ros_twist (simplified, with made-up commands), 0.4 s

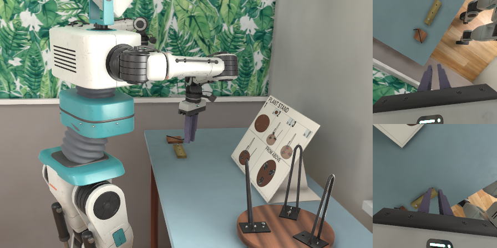R 449 -28 92, -2 6 -100, -97 -25 1, 21. L 440 319 280, 0 0 -100, -98 -20 0, 18. Base. Camera -637 -1308 666, 61 74 -29, 77 -63 3

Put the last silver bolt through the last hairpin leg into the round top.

right_twist: {linear: {x: 0.074, y: 0.218, z: -0.029}, angular: {x: -0.01, y: 0.00, z: 0.45}}
right_gripper: {position: 0.021}
left_twist: {linear: {x: 0.000, y: 0.000, z: 0.000}, angular: {x: 0.00, y: 0.00, z: 0.00}}
left_gripper: {position: 0.018}
cmd_vel: {linear: {x: 0.000, y: 0.000}, angular: {z: 0.000}}
